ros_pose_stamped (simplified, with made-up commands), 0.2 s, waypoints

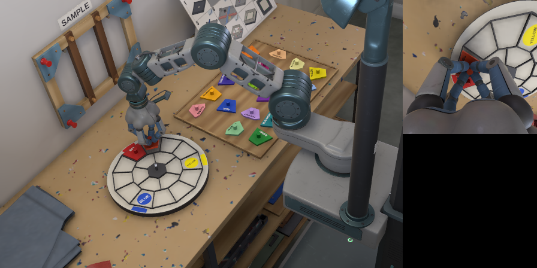R 653 183 63, 0 0 -100, -38 92 0, 10, tips 0 -15 156, 14 0 155, 0 14 155, -14 0 155. Base. Camera -376 1017 1388, 48 -50 -72, -80 -58 -13
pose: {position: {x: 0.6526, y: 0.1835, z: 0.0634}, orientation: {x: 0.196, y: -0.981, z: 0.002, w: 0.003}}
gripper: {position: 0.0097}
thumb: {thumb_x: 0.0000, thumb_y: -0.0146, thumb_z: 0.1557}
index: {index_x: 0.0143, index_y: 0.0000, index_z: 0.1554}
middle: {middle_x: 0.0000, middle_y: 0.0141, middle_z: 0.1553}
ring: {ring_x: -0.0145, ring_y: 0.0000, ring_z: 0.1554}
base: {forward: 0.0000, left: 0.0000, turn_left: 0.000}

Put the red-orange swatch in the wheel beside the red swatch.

pose: {position: {x: 0.6527, y: 0.1836, z: 0.0572}, orientation: {x: 0.194, y: -0.981, z: 0.001, w: 0.000}}
gripper: {position: 0.0000}
thumb: {thumb_x: 0.0000, thumb_y: -0.0102, thumb_z: 0.1536}
index: {index_x: 0.0062, index_y: 0.0000, index_z: 0.1513}
middle: {middle_x: 0.0000, middle_y: 0.0063, middle_z: 0.1512}
ring: {ring_x: -0.0064, ring_y: 0.0000, ring_z: 0.1513}
base: {forward: 0.0001, left: 0.0000, turn_left: 0.000}
